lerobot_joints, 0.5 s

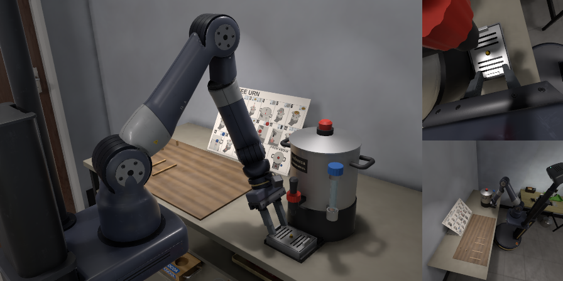R joints 14 51 108 -59 28 130, 409 -178 824, 0 -42 -91, -100 -1 0, 44. Torso joints 541. Base. Camera -324 -720 1460, 63 68 -38, 72 -70 -6
{"j1.pos": 13.8, "j2.pos": 50.5, "j3.pos": 107.6, "j4.pos": -58.8, "j5.pos": 28.2, "j6.pos": 129.8, "grip.pos": 40, "t1.pos": 541.1, "forward.pos": 0.0, "left.pos": 0.0, "turn_left.pos": 0.0}

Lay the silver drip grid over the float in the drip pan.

{"j1.pos": 10.3, "j2.pos": 46.4, "j3.pos": 109.1, "j4.pos": -53.1, "j5.pos": 30.9, "j6.pos": 126.9, "grip.pos": 40, "t1.pos": 541.1, "forward.pos": 0.0, "left.pos": 0.1, "turn_left.pos": 0.0}
